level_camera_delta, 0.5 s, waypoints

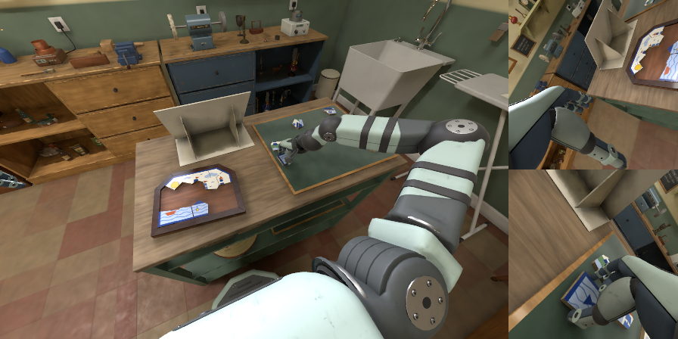R 128 540 474, 0 100 1, -46 0 89, 38, tips 13 5 105, 12 74 106, 5 37 62, -8 34 55. L -486 289 134, 0 100 1, -15 1 -99, 81, tips 13 10 103, 18 -89 104, 3 -90 105, -11 -90 102. Base. Head -21 53. Camera 564, 0 80 61, 100 0 0

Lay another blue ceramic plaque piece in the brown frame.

R500500500500499501494t500505500i500498500m500499500r500500500 L500500500500500500500 B500500500 E500500
